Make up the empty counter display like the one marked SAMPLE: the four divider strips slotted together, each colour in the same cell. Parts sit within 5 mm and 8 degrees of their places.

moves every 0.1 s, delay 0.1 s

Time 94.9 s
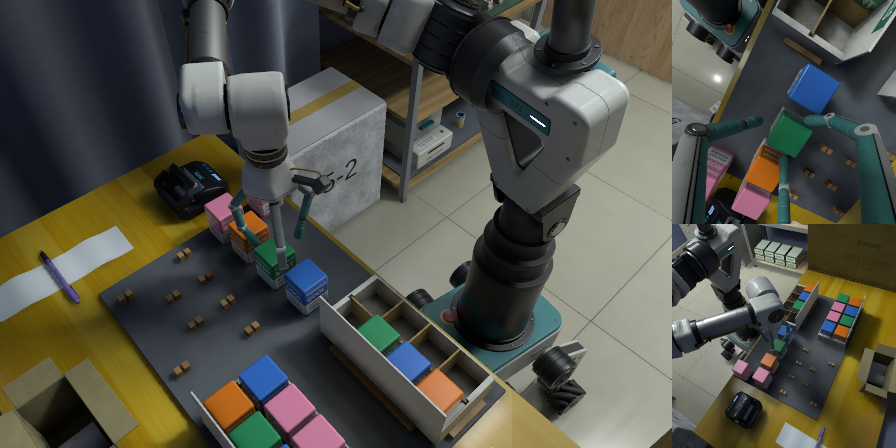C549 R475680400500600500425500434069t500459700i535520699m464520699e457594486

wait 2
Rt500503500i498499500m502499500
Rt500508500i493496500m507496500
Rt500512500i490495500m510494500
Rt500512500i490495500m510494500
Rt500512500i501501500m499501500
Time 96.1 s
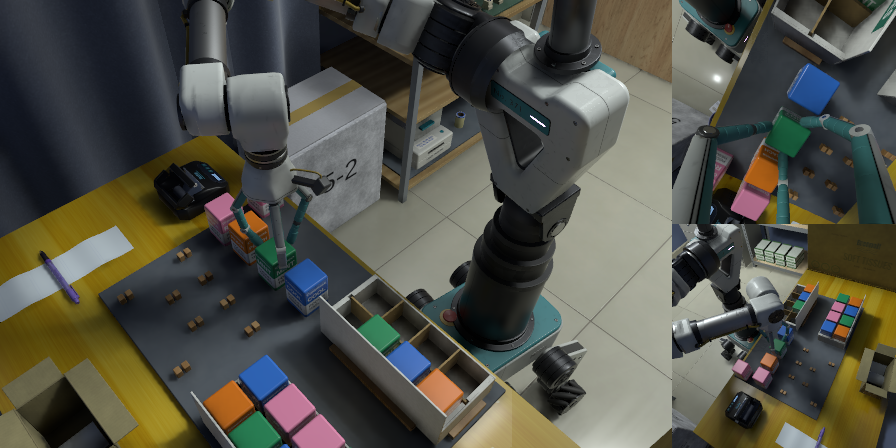C549 R475680400500600500425500434048t500475698i530515699m470515699e457594486

R502497500
R502489500i492497498
R502478500
R502462499
R503448497e508479503
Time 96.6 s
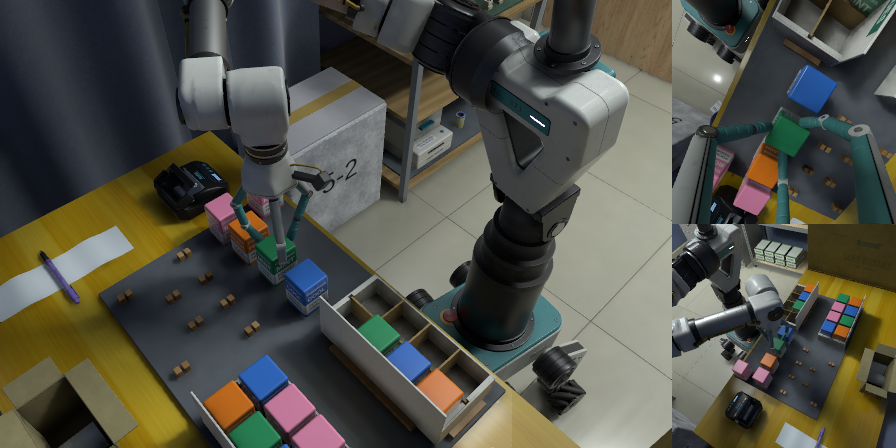C549 R475677400500600500425500434047t500475698i529515699m471515699e458594486

R510438493e509473497
R520435487e510468487
R534443477i493497499e508468475
R546456468e507469461
R555473461e507472449
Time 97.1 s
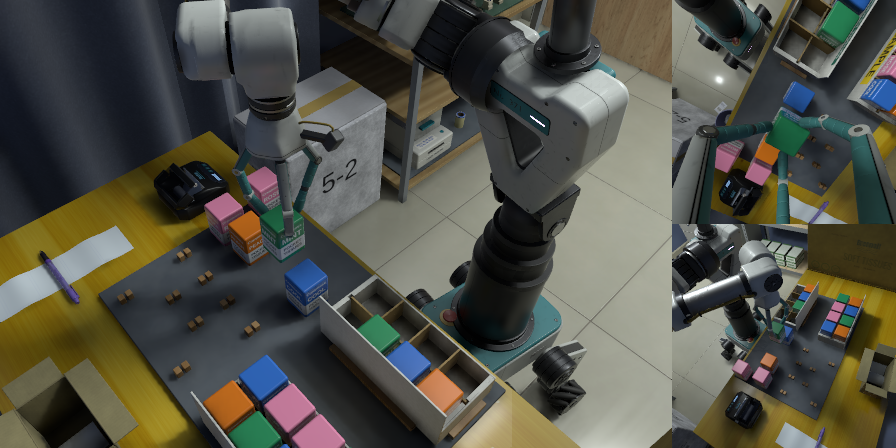C549 R481655396500600500425499434047t500475698i529515699m471515699e461583483

R560487457e507477442
R563498455m507497499e509480438
R564503455e511484436
R565505455e515485434
R565505455e520487432
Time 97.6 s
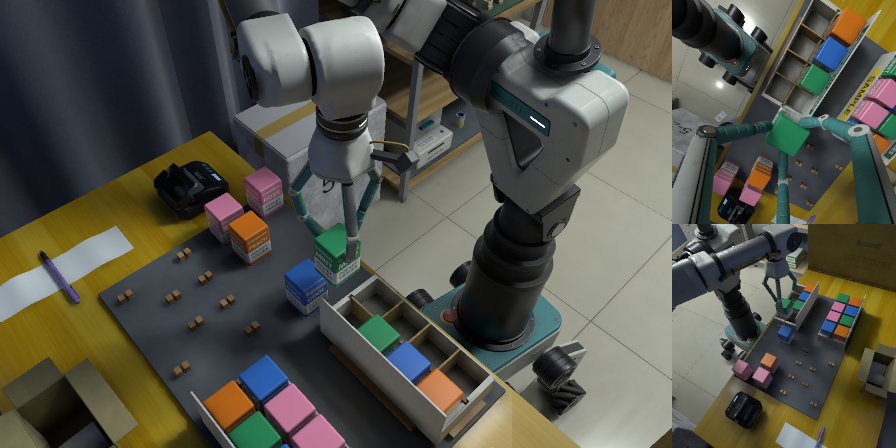C549 R503651379499600500425500434047t500475698i529515699m471515699e464573460

R565506455e523489433
R564506455i493496499e527491434
R564507455m507496499e531493435
R563507456e534496437
R561508458e535500440
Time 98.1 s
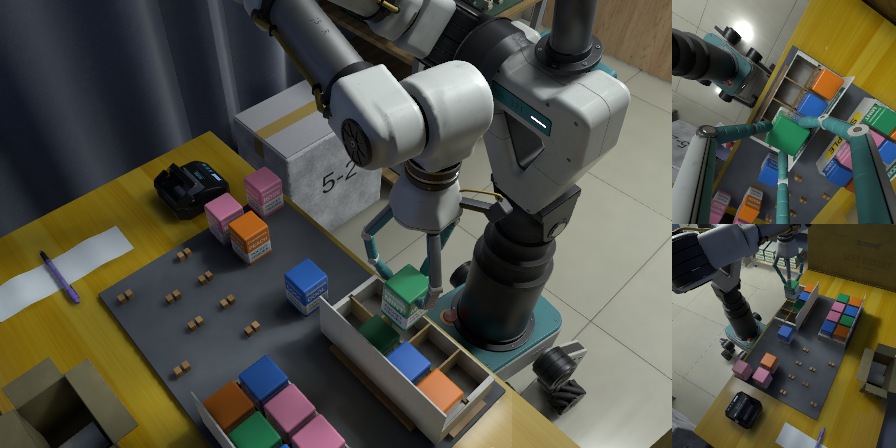C549 R527653361499600501425500434047t500475698i529514699m471514699e474567434

R556509461i493497498e534501447
R545511469
R533511477
R520509487
hold
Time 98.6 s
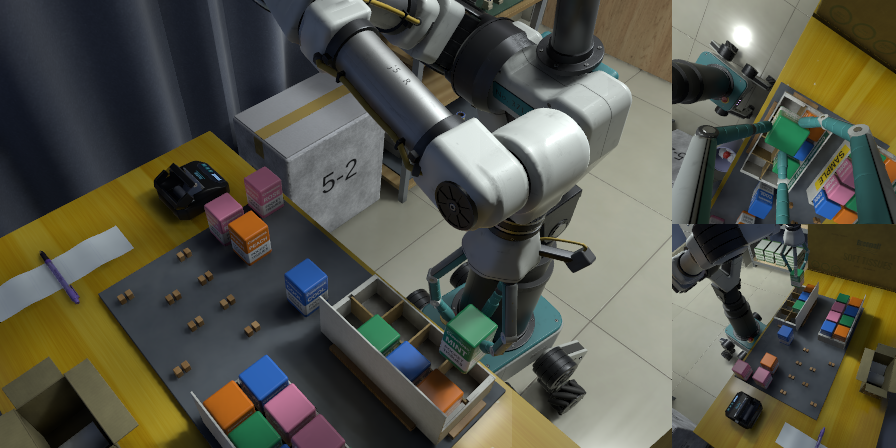C549 R545657348499600500425500434047t500475698i529514699m471514699e487567414

hold
hold
hold
hold
R500504499
R499509498
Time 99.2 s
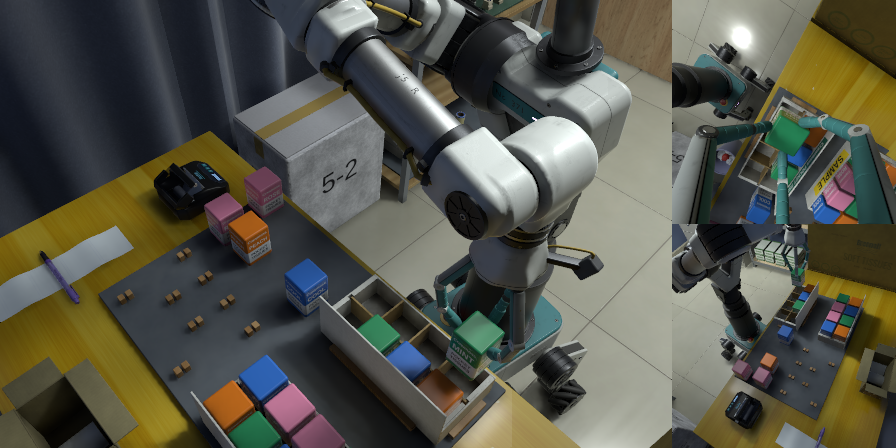C549 R547658347500600500425500434047t500475698i529514699m471514699e488568411

R499517498501500501500
R500523498
R501530499
R501535500e497515490
R501536500e497514491
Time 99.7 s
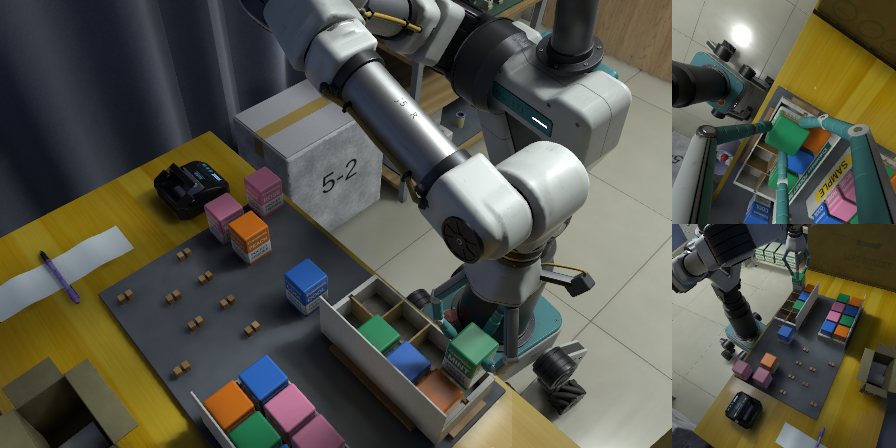C549 R546666347499600501425500434047t500475698i529514699m471514699e488571409

R501534500
R501528500
R501521500
R501513500
hold
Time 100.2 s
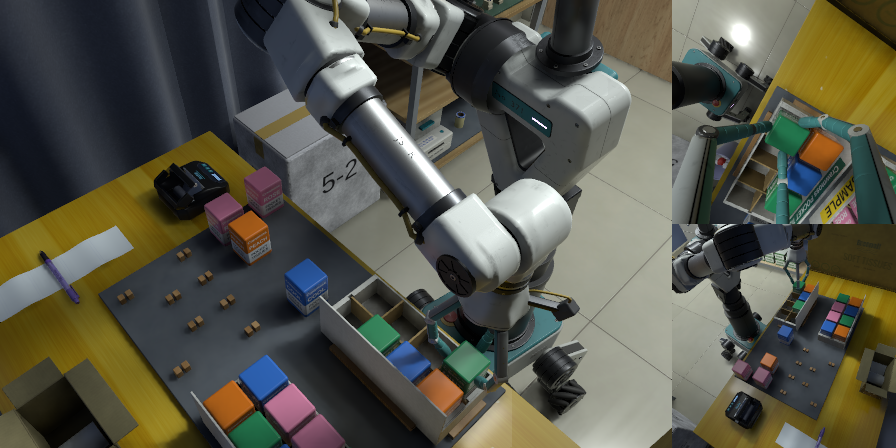C549 R546678347499600501425500434047t500475698i529514699m471514699e487576405

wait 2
R502499500i495497500m505497499
R502498500t500501500i498499500m502499500
R502497501t500499500i501500500m499500500
R502495501t500498500i501501500m499501500
R501489501t500498500i501501500m499501500
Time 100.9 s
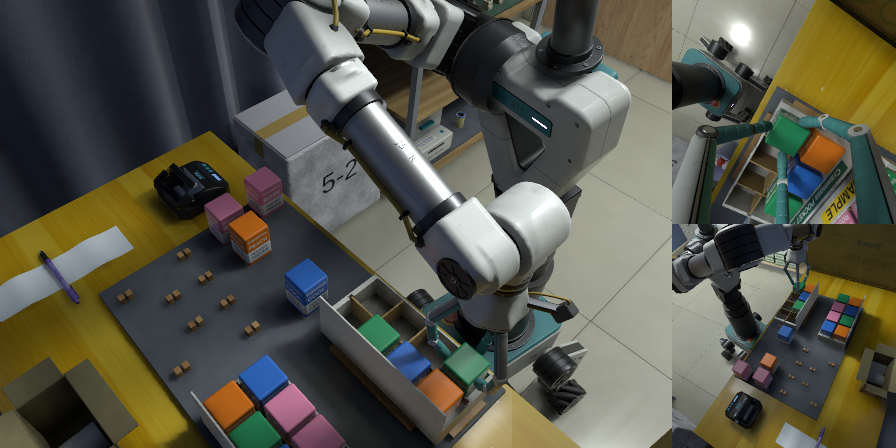C549 R546679347499600501425500434049t500474698i530514699m470514700e487576405

R497483502t500497500i502501500m498501500
R486479510500504500500t500493501i504503500m496503500
R473478519500508500500t500492501i503504500m497504500e480489532
R464482528500514500500t500494501i501503500m500502500e475487542
R459486532500519500500t500497500i499501500m501501500e474487547
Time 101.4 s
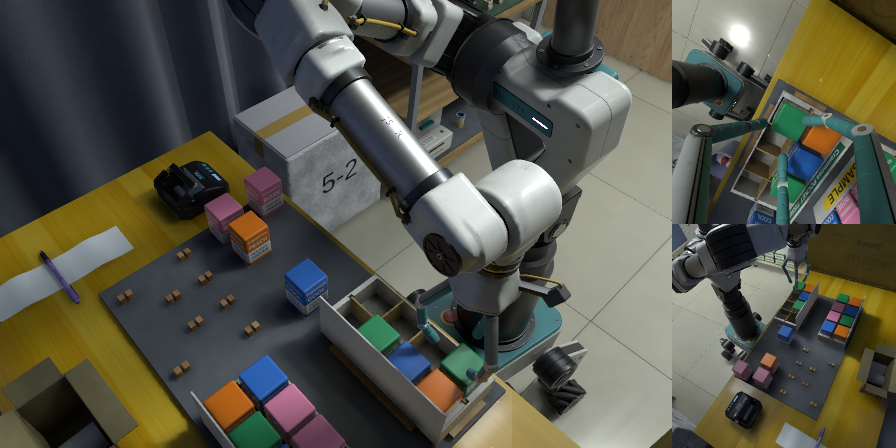C549 R541672350499600501422500437061t500465699i534518699m466518700e485574410

R458491534500523500500t500498500
R457493534500525500500
R457495534500526500500
R456495534501526500500e479496551
R457496533501526500500e483494551
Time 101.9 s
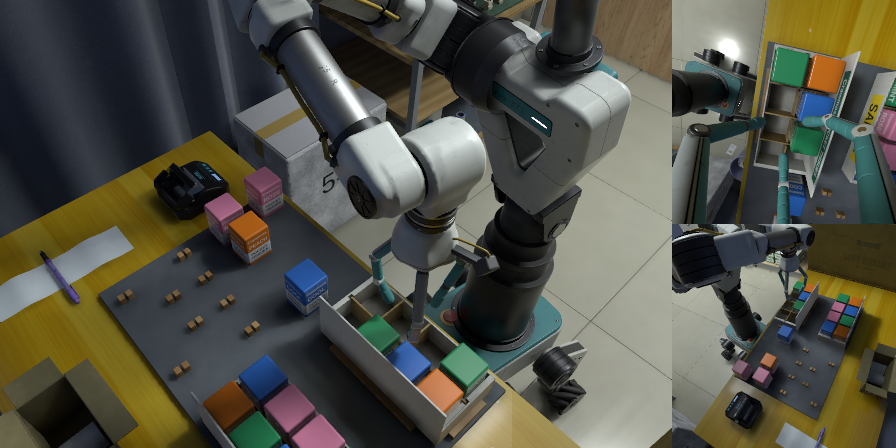C549 R525669363500600500407500464062t500463699i533518699m467518700e475569429

R457496533501526501500e485495551
R457496533500526501500e487498551
R457496533500526501500e487501553
R457497534500526500500e489503553
R457496534500526500500
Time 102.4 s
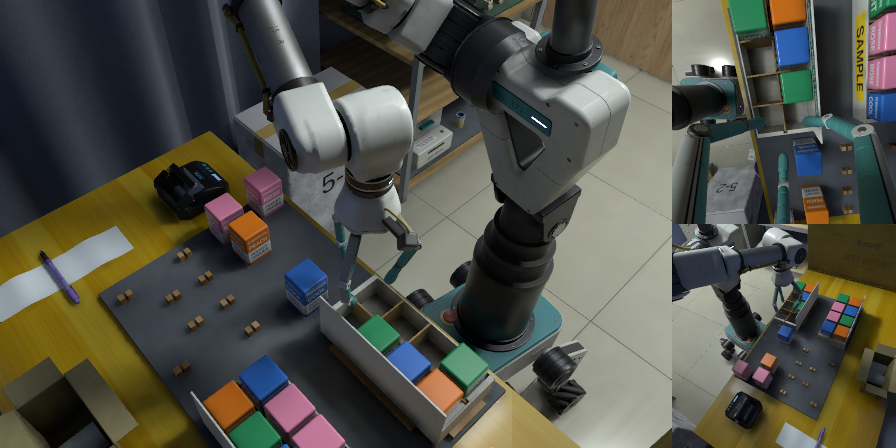C549 R507668376500600500400500498062t500463699i533518699m467518700e469567449

R458496534501526500500
R458496533501526501500
R457496533501526501500e496507551
R457497533500526501500e498509550
R457496534500526501500e495518551
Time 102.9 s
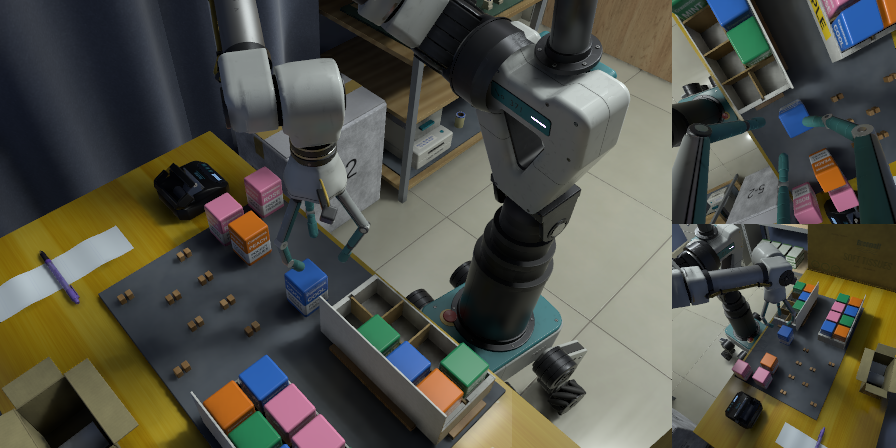C549 R490667389500600500405500532062t500463699i533518699m467518700e466569469

R457496534500526500500e495523549
R457497533500526500500e495526548
R457499533500525500500e496529545
R458502533500524501500e498528542
R460506532501521501500e499526537
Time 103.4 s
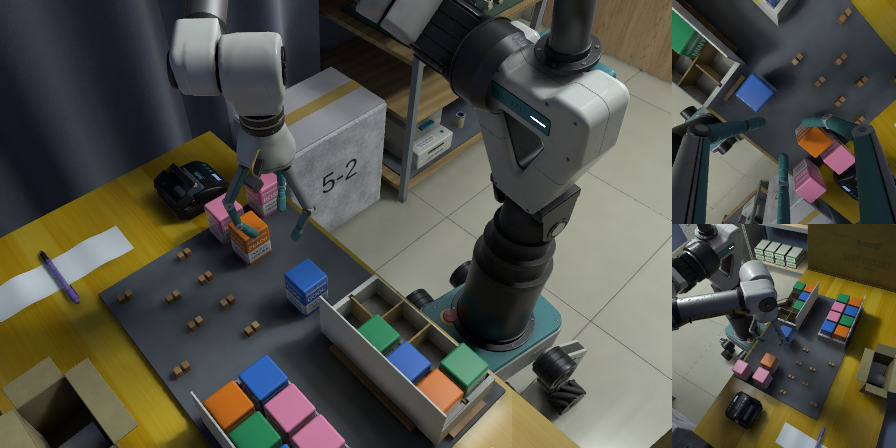C549 R473666402501600500422501562062t500463699i533518699m467518700e465577488

R467511526501516501500
R476514518
R487512510
R494507504500502501500
hold
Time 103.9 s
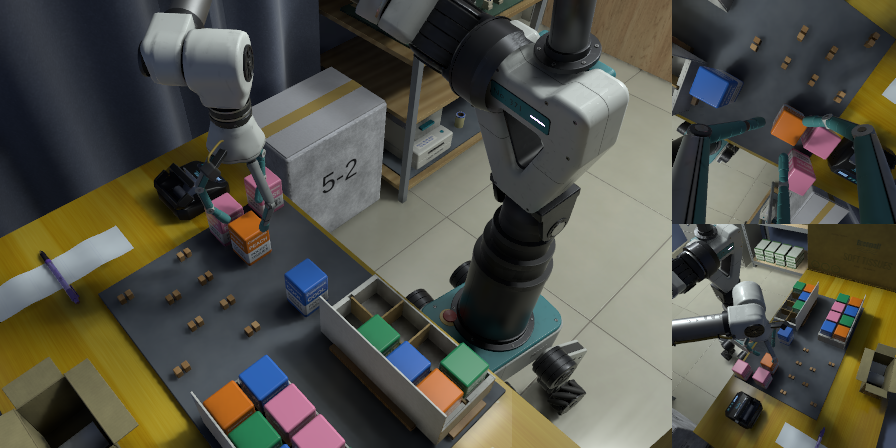C549 R462671411500600500433500574062t500463699i533518699m467518700e465584498

hold
hold
R502504500t500497500i502502500m498502500
R502510500t500496500i503502500
R502517500m498502500e495513500
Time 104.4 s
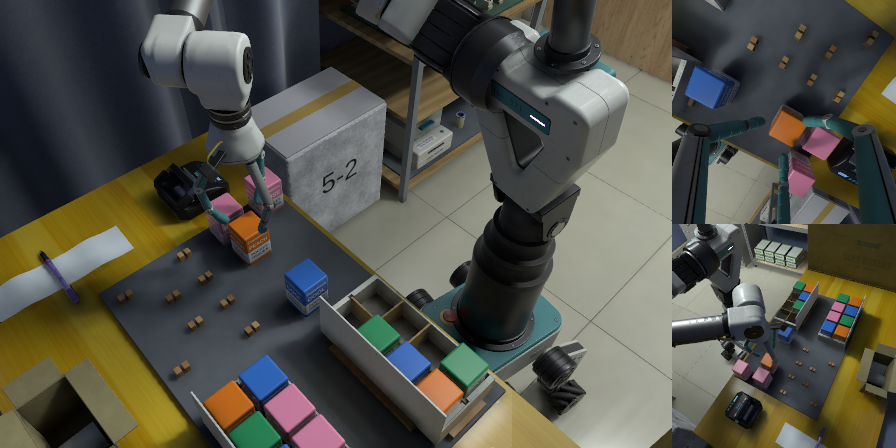C549 R462672411500600500434500575065t500461699i533519699m466519700e465585499

R501520500e493519500
R501519500e493520501
R501515500500499500500e495515501
R502509500
hold
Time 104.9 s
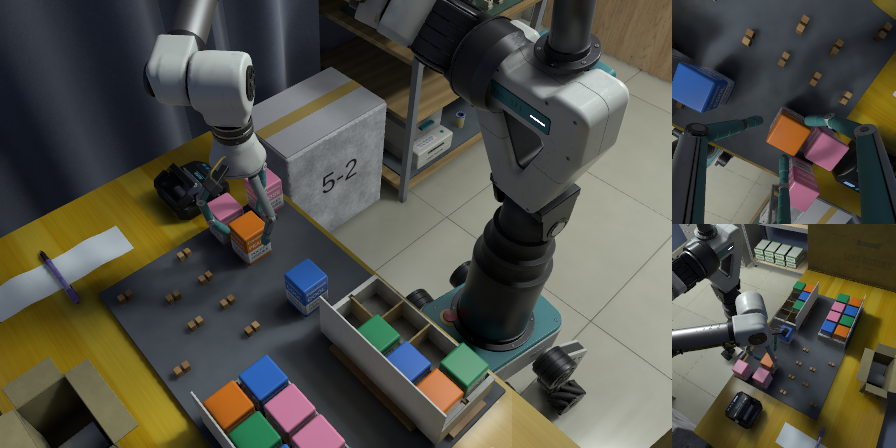C549 R462679411500600500434500575069t500459699i535520699m465520700e463590498

R502501499500500500500
hold
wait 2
R501499500t500503500i498499500m502498500
Rt500508500i493496500m507496500
Rt500512500i490494500m510494500
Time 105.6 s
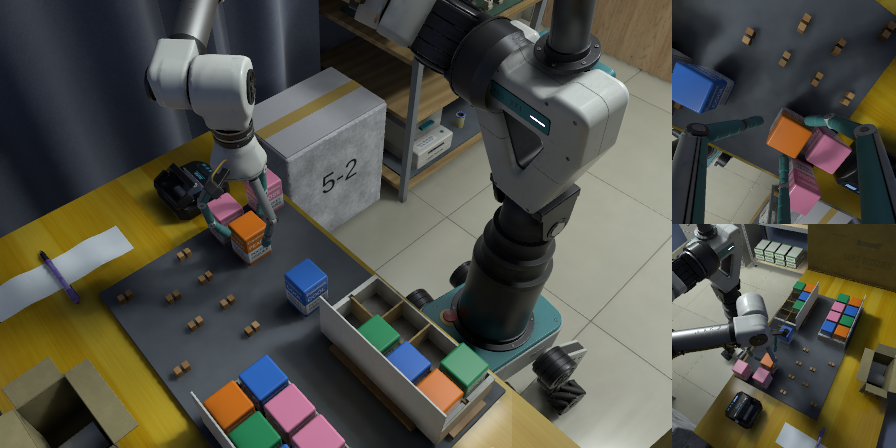C549 R462680411500600500433500575066t500461699i535520699m466520700e462591498

Rt500512500i490494500m511494500
Rt500512500i501501500m500501500
Rt500500499i497500499m503499499
Rt500501499i491497498m509496498
Rt500502498i488494497m512494497
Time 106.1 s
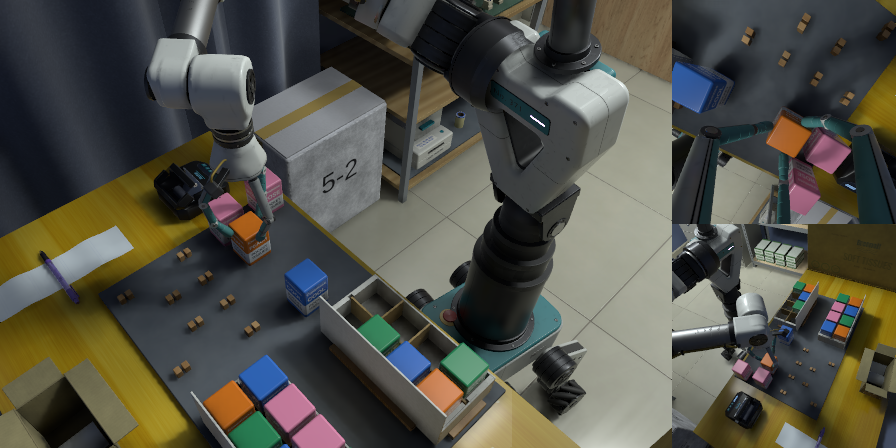C549 R462680411500600500433500575051t500474699i531517700m470517700e462591498

Rt500504499i489495498
hold
Rm510496498
hold
R501497500
R502489499i491497498
R502479499500499500500m509497498
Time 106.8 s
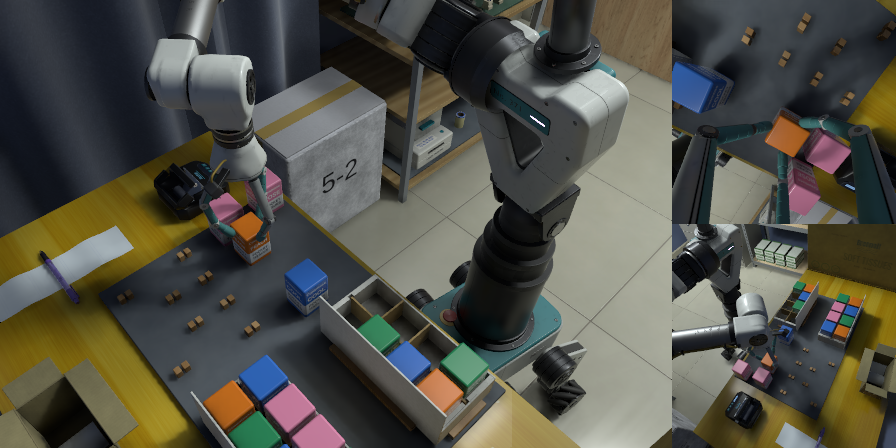C549 R462680411500600500433500575047t500475698i529515699m472514699e462591498

R506467496500494500500
R510459492500488500500
R516459487500481500500
R519463483500477500500e502483486
R523469481500475500500
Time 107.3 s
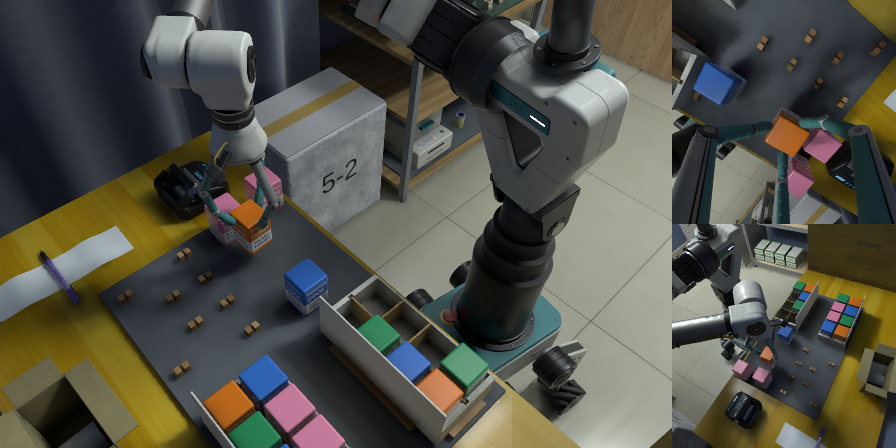C549 R464669409500600500426500568047t500475698i529515699m472514699e463587497

R525473479500474500500
R527477478500473500500m508496499
R528479476500473500500
R530482475500473500500m508496498
R531484474500473500500i492496499
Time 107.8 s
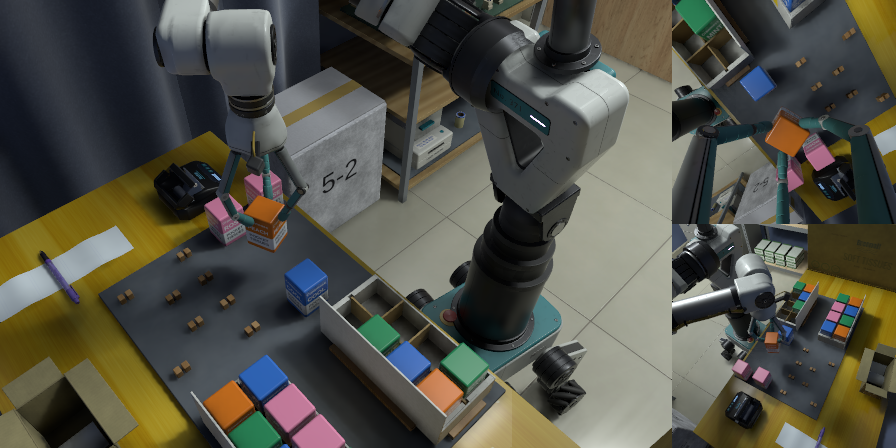C549 R473659401500600500408500538047t500475698i528515699m471514700e463581489

R531486474500473500500e499490471
R531486474500473500500e500490470
R531486474500474499500e501490470
R531486474500474500500
R531487474500473500500
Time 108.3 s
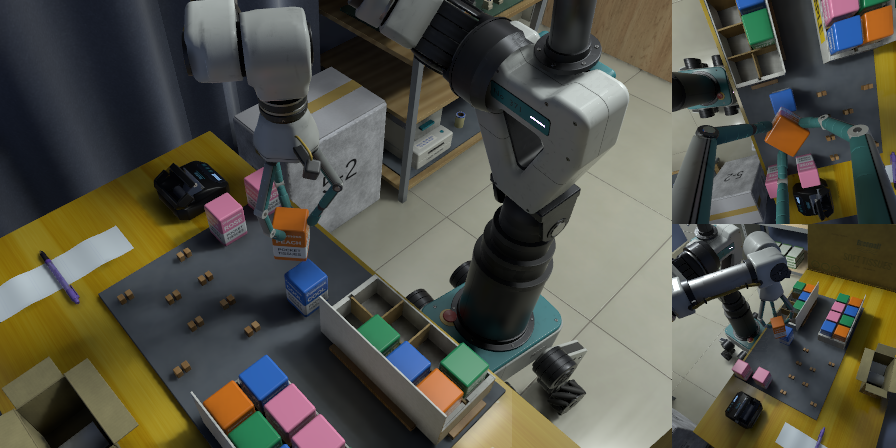C549 R484653391500600500400500504047t500475698i529515699m472514699e463576477

R531488475500473500500
R531489474500473500500
R531491474500474499500
R532495474500474500500e502499465
R532501474500473500500e502500466
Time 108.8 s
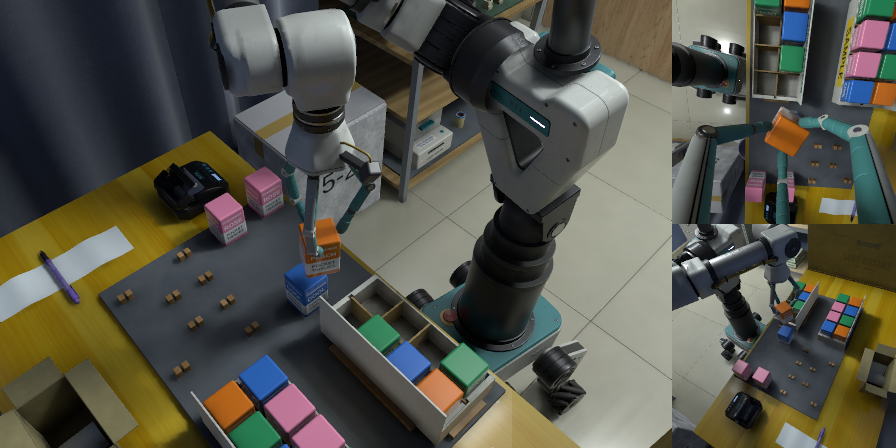C549 R495649381500600500405500469047t500475698i529515699m472514699e464574464

R529510476499473500500e501505467
R526519479499475500500e500510468
R519525485500480499500e497513476
R512527490500486500500
R506519495
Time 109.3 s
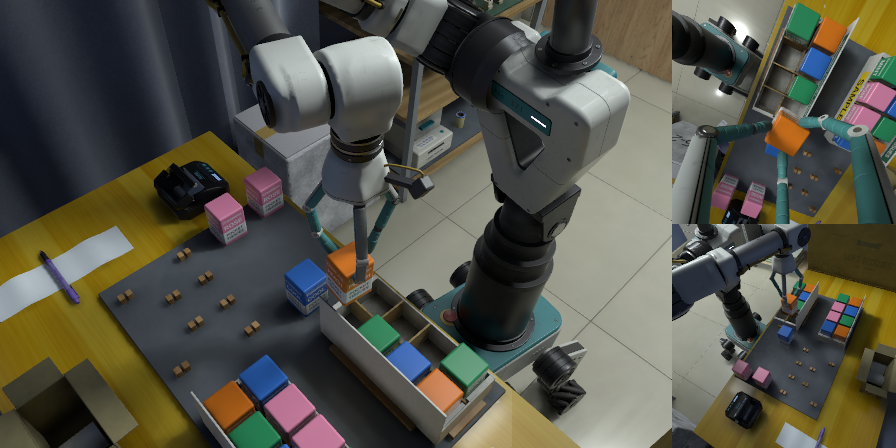C549 R506653373500600500421500439047t500475698i529515699m472514699e464575450

R504511498i493495498
hold
R502501500
hold
Rt500504499i492497498m507496499
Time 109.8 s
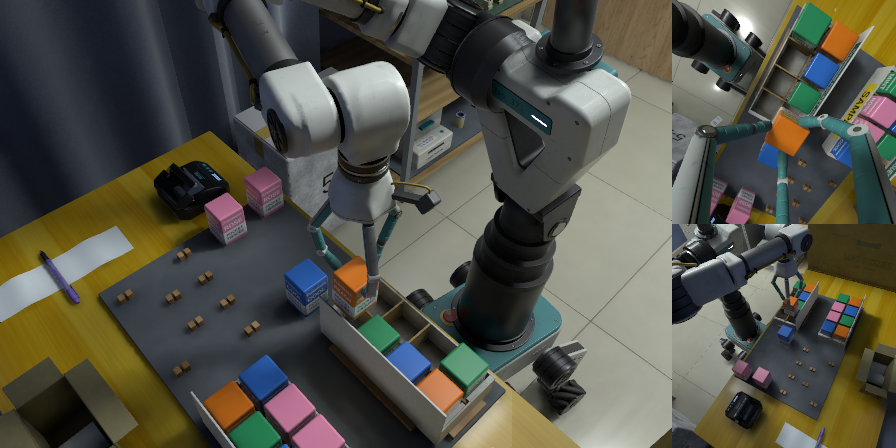C549 R507659371500600500425500434047t500474698i529513699m472514699e464577448

hold
R499502498500500499500
R496505496500500498500
R495512495
R496519496
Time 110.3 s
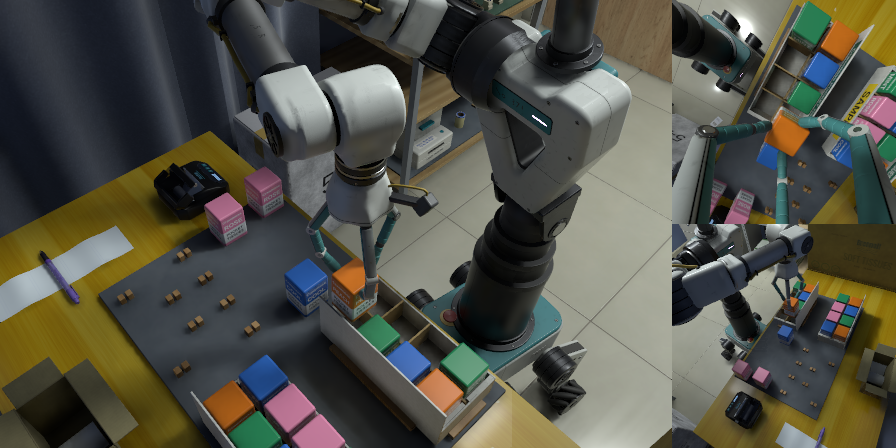C549 R506660371501600500425501434047t500474698i529514699m471513699e463578448

R498526497
R500531498
R501532499
R501530500e495514496
R502525500e497511495
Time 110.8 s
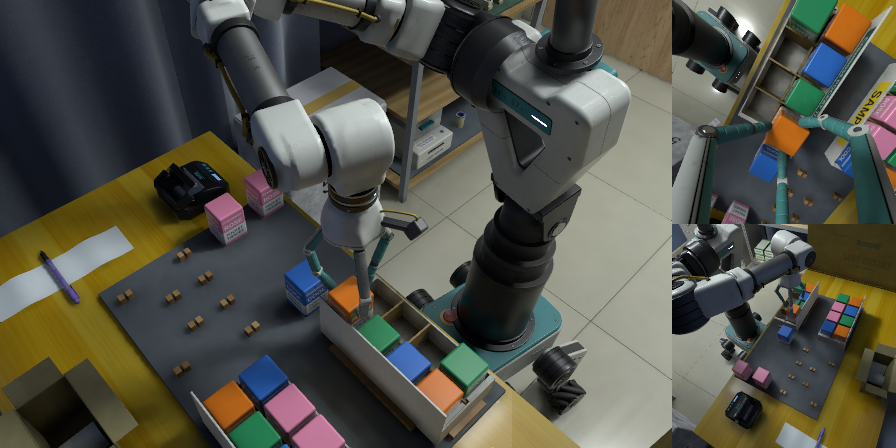C549 R505670370502600500425501434047t500474698i529514699m471513699e461584446

R502518500
R502511500
hold
hold
hold
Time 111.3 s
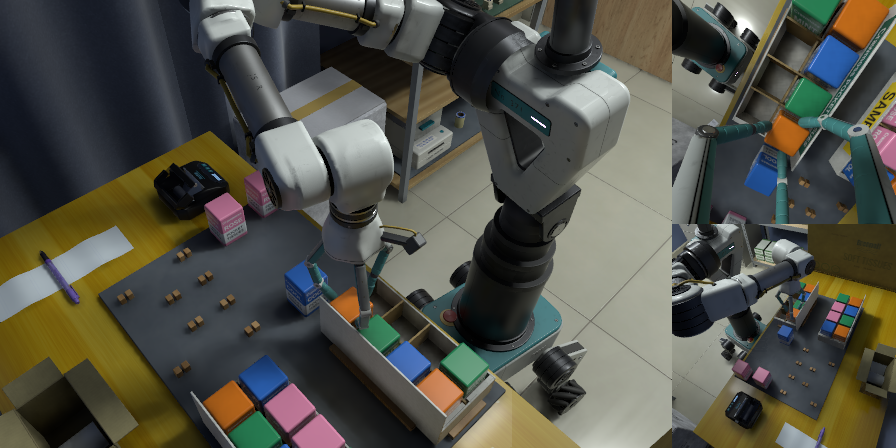C549 R505676370502600500425501434047t500474698i528514699m471513699e460586445

hold
R501499500t500503500i495497499m506497499
R501498500t500501500i498499500m502499500
R502496501t500499500i501500500m499500500
R502494501t500499500i501501500m499501500
R501488501t500498500i501501500m499501500
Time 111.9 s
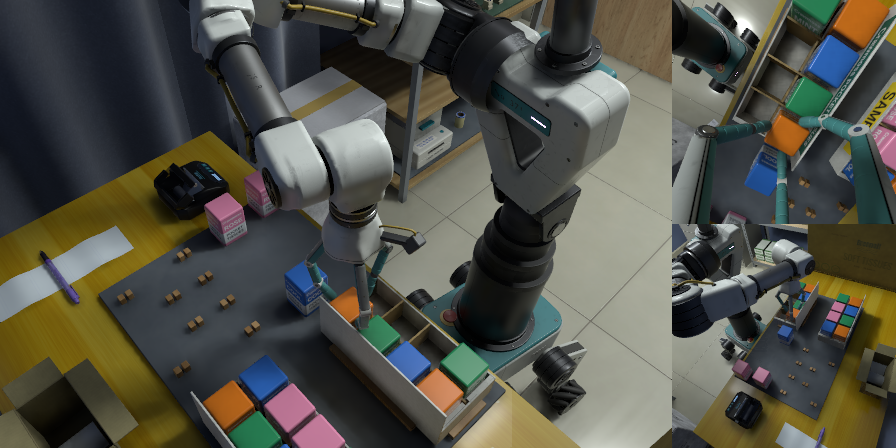C549 R505676370502600500425501434049t500473699i530514699m470513700e460586445

R499483503t500497500i502501500m498501500
R491480515t500493500i504503500m496503500
R483481531t500493501i504504500m497504500e494496542
R474485548t500494501i501503500m499503500e491501562
R469491559i499501500e494505574
